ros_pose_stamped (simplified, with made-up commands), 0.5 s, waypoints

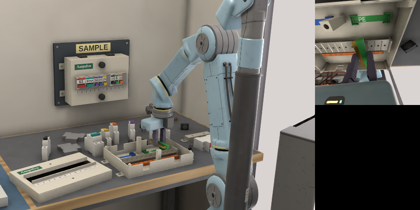R 427 -124 65, 0 0 -100, -12 -99 0, 21. Base. Camera -511 980 621, 63 -72 -28, -75 -66 4
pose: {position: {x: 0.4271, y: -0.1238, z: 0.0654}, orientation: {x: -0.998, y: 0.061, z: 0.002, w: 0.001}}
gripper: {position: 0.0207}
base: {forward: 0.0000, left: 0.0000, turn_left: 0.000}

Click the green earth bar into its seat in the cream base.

pose: {position: {x: 0.4355, y: -0.1239, z: 0.0498}, orientation: {x: -0.990, y: 0.139, z: 0.001, w: 0.001}}
gripper: {position: 0.0111}
